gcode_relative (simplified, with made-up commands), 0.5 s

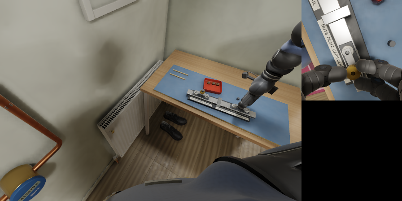R 390 -571 88, 0 0 -100, 39 -92 0, 11, tips 0 -19 159, 15 16 160, -15 15 160. Base. Camera 138 -16 606, 60 -17 -78, -26 -96 1

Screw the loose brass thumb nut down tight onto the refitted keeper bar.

G91 G1 X-0.5 Y-0.6 Z-2.4 A0.0 B0.1 C0.2 S0.0
